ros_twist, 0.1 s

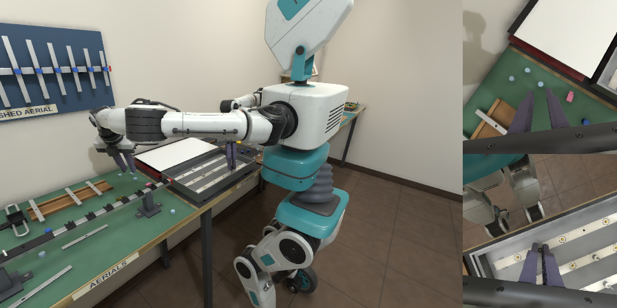R 288 89 849, -18 10 -98, 51 86 0, 9. L 558 416 871, 24 -29 -93, -77 -64 -1, 26. Base. Camera -232 754 1306, 56 -71 -42, -78 -63 3

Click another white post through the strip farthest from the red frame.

right_twist: {linear: {x: 0.007, y: 0.007, z: -0.030}, angular: {x: 0.00, y: 0.00, z: 0.00}}
right_gripper: {position: 0.000}
left_twist: {linear: {x: 0.000, y: 0.000, z: 0.000}, angular: {x: 0.00, y: 0.00, z: 0.00}}
left_gripper: {position: 0.026}
cmd_vel: {linear: {x: 0.000, y: 0.000}, angular: {z: 0.00}}
